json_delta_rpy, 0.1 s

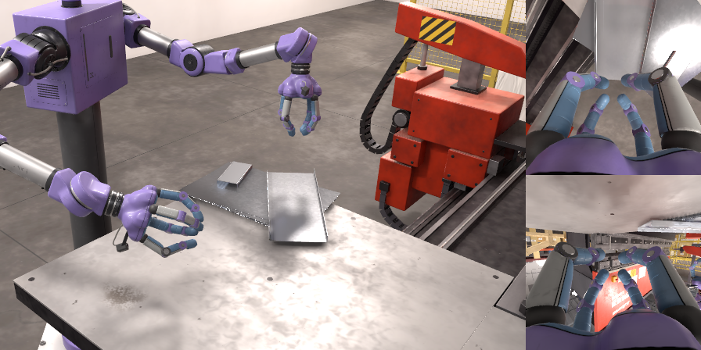R 670 -574 148, 87 33 -36, -2 76 65, 41, tips 0 -34 177, 26 0 177, 0 26 177, -26 0 177. L 781 31 186, 6 -14 -99, -41 -91 11, 38, tips 0 33 177, 25 0 176, 0 -25 176, -25 0 176. Camera 1132 -1671 898, -23 86 -45, 96 28 4

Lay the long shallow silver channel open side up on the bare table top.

{"right": {"position": {"x": 5.4, "y": 0.3, "z": 3.6}, "rotation": {"roll": 0.1, "pitch": -2.2, "yaw": -2.8}, "grip": 0.13, "thumb": {"thumb_x": 0.0, "thumb_y": 8.5, "thumb_z": -3.3}, "index": {"index_x": -11.4, "index_y": 0.0, "index_z": -5.1}, "middle": {"middle_x": 0.0, "middle_y": -11.6, "middle_z": -5.1}, "ring": {"ring_x": 11.6, "ring_y": 0.0, "ring_z": -5.1}}, "left": {"position": {"x": 1.8, "y": 1.3, "z": -2.2}, "rotation": {"roll": -0.8, "pitch": -0.4, "yaw": 0.3}, "grip": 0.12, "thumb": {"thumb_x": 0.0, "thumb_y": -8.6, "thumb_z": -3.4}, "index": {"index_x": -11.6, "index_y": 0.0, "index_z": -5.1}, "middle": {"middle_x": 0.0, "middle_y": 11.6, "middle_z": -5.1}, "ring": {"ring_x": 11.6, "ring_y": 0.0, "ring_z": -5.1}}}
